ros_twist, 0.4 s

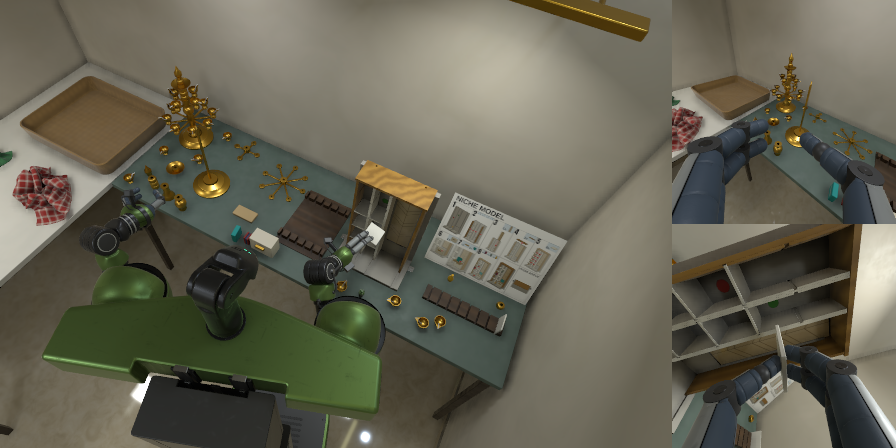R 538 -256 1107, 78 -62 2, -13 -13 98, 0, tips 0 -9 144, 12 7 146, -12 7 146. L 501 436 1221, 91 25 -35, 26 -96 0, 34, tips 0 26 145, 12 -25 147, -12 -25 146. Base. Camera -217 -183 2276, 56 2 -83, 14 -99 6

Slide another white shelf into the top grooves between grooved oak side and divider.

right_twist: {linear: {x: 0.094, y: 0.122, z: 0.073}, angular: {x: -0.38, y: 0.07, z: 0.06}}
right_gripper: {position: 0.000}
right_thumb: {thumb_x: 0.000, thumb_y: 0.000, thumb_z: 0.000}
right_index: {index_x: 0.000, index_y: 0.000, index_z: 0.000}
right_middle: {middle_x: 0.000, middle_y: 0.000, middle_z: 0.000}
left_twist: {linear: {x: 0.000, y: 0.002, z: -0.001}, angular: {x: 0.00, y: 0.00, z: 0.00}}
left_gripper: {position: 0.034}
left_thumb: {thumb_x: 0.000, thumb_y: 0.000, thumb_z: 0.000}
left_index: {index_x: 0.000, index_y: 0.000, index_z: 0.000}
left_middle: {middle_x: 0.000, middle_y: 0.000, middle_z: 0.000}
cmd_vel: {linear: {x: 0.000, y: 0.000}, angular: {z: 0.000}}
